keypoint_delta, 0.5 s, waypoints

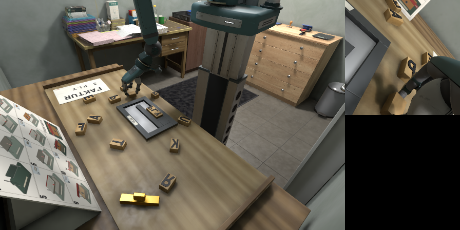R -179 501 802, -6 99 12, -89 0 -46, 18, tips 15 22 124, 15 67 126, 7 44 69. Camera 534, 3 62 79, 100 -4 0

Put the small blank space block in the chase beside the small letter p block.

R569462459444500461472490470t501509498i501491498m500500495
